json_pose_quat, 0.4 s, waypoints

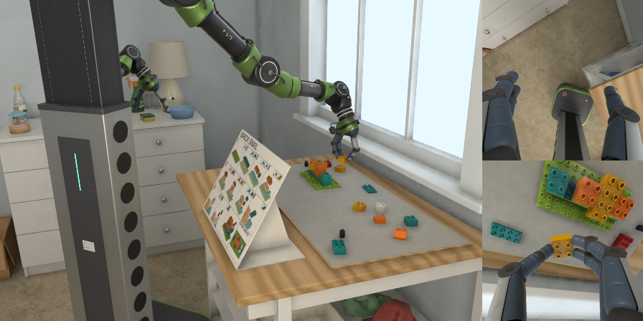R 557 -590 106, 4 8 -100, 44 89 9, 25, tips 0 -21 144, 12 21 146, -12 21 146. L 475 220 256, 19 10 -98, 19 -98 -6, 126, tips 0 75 145, 12 -74 147, -12 -74 147. Base. Camera -1102 -1009 634, 85 44 -30, 45 -89 -4
{"right": {"position": [0.557, -0.590, 0.106], "rotation": [0.012, 0.228, 0.973, 0.045], "gripper": 0.025, "thumb": [0.000, -0.021, 0.144], "index": [0.012, 0.021, 0.146], "middle": [-0.012, 0.021, 0.146]}, "left": {"position": [0.475, 0.220, 0.256], "rotation": [0.039, -0.990, -0.092, -0.098], "gripper": 0.126, "thumb": [0.000, 0.075, 0.145], "index": [0.012, -0.074, 0.147], "middle": [-0.012, -0.074, 0.147]}, "base": [0.000, 0.000, 0.000]}

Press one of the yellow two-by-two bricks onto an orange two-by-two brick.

{"right": {"position": [0.551, -0.579, 0.109], "rotation": [0.012, 0.253, 0.966, 0.045], "gripper": 0.010, "thumb": [0.000, 0.010, 0.129], "index": [0.012, -0.004, 0.136], "middle": [-0.012, -0.004, 0.136]}}
